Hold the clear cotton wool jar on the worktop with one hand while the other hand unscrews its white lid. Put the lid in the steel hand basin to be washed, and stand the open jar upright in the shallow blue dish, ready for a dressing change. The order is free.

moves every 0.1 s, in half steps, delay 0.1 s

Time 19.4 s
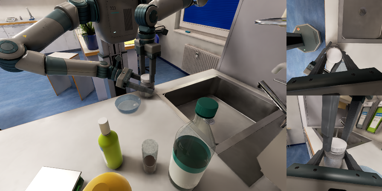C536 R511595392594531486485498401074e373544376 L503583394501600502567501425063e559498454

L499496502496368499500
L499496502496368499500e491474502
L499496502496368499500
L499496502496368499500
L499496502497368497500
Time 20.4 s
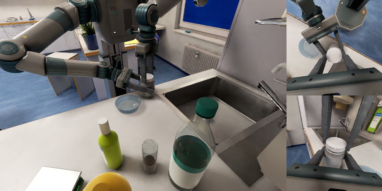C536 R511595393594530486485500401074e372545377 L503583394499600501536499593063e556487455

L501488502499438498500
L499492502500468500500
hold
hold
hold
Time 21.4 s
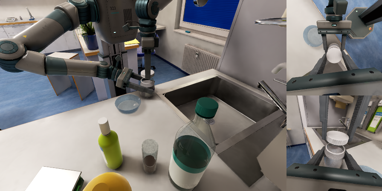C536 R511595393594531486485500401074e373544376 L504577394500600500500500600063e554480456

R501474502 L587492518500516500500
R501452502 L610506523500518500500
R499442502e499452489 L622510526500520500500
R490446493499502502500e490450493 L627512523500522500500
R477458479499504502500 L626514517500522500500
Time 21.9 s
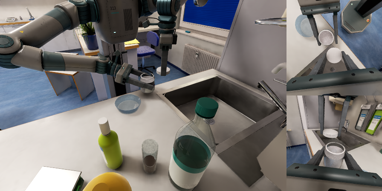C536 R511587392594532486485500401074e372539375 L526576398500600500513500599063e567480465

R457474456500508500500 L625518502501522498500
R443486439500512500500 L623520487501522498500
R432494427500514500500 L620522467501522498500
R431498425500514500500 L616528455498522499500
R433498426498514499500 L605540450498520499500
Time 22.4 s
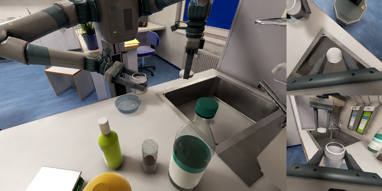C536 R500583380592532479477500403074e361532378 L553581395500600501530499595063e579488473

R437496431498514499500 L592556452498518499500
R451496448498512499500 L570574462499514498500
R467496465 L548586473499510498500
R484498485500504500500 L525594485
L512596495
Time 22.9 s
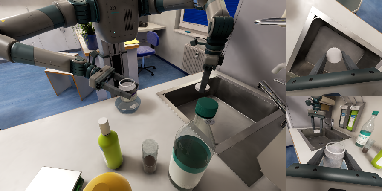C536 R489583367590532471469500405074e349530385 L571596386500600501541499591063e579503468

L504596501
L501596502
L499596502
R499496502 L499594502498500499500
L499594504
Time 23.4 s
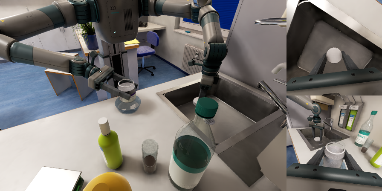C536 R488583366590532470469500405074e349530385 L572618386500600501542499591063e577518465

L499588504
L499572504
L501550502
L499526502
hold
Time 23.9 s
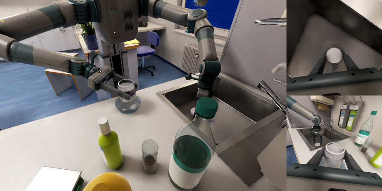C536 R488583366590532470469500405074e348530385 L572635386500600501542499591063e573531463

hold
hold
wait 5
R501508502 L499500504
R501518502 L499504504
R501532502 L499510504
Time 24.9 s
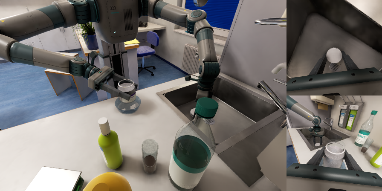C536 R488584366590532470469500405074e348530385 L572636386500600500542499591063e573532463

R499542502 L499512502
R499540504 L499512502
R499532504 L501512502
R501522504 L501510504
R501514502 L501508504
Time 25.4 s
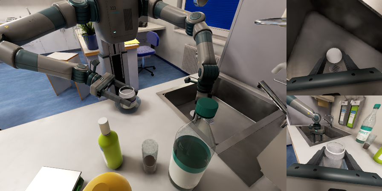C536 R488592366590532470469500405074e350535386 L571639386500600500542499591063e572534463

R501508502 L501504504
R499502502
hold
hold
R499498502500500500528 L501500504500500500526
R499496502
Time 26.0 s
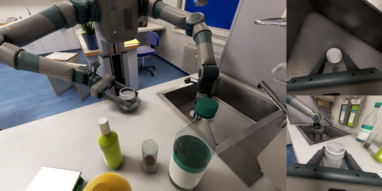C536 R488594366590532470469499405074e350537386 L571640386500600500542500591063e571535463

R499494502 L501496504
R499492504 L499492502
R489492507 L499482502e495484496
R476490512 L499468504e501476496
R454488520 L501440504
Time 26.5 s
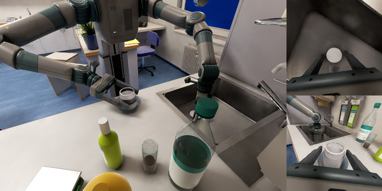C536 R487593366590532470469500405102e349536386 L571638386500600500542500591089e572534463

R436484525 L501418504
R424478531 L499394504
R417470532 L496382507
R415466533 L493378515
R418462530 L492378521
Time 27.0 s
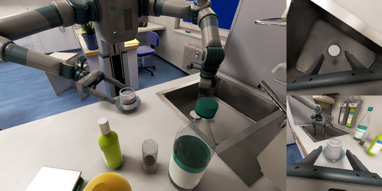C536 R471589372590532470469500405102e336530395 L571618386500600500542500591089e577520465

R436468527 L490386526
R459474519 L490398526
R480486511 L493426523
L495450515
L497474510
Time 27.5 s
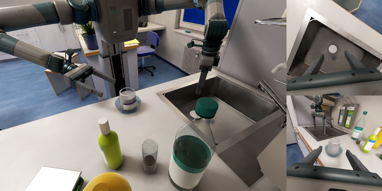C536 R460584375590532470469500405102e326521405 L569596391500600500542500591089e582503471

hold
hold
hold
hold
hold
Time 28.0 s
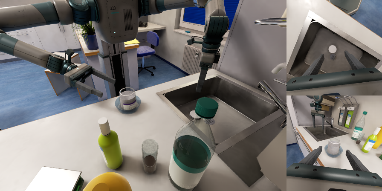C536 R460584375590532470469500405102e325521405 L569594391500600500542500591089e582501472

hold
hold
hold
hold
hold
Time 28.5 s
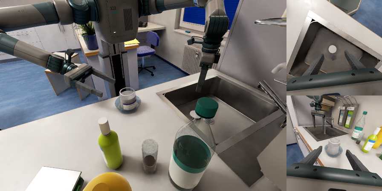C536 R460584375590532470469500405102e325521405 L569594391500600500542500591089e582501472

done
